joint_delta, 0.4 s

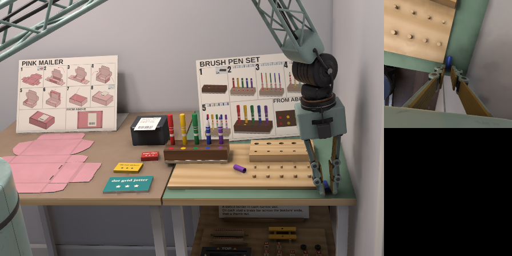R joints 56 64 85 -6 26 -56, 523 -772 807, 1 -10 -99, 8 -99 10, 20. Torso joints 252. Base. Camera -761 -641 1519, 91 16 -38, 14 -99 -9

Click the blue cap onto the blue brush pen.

R500498502500501500480 B500500500
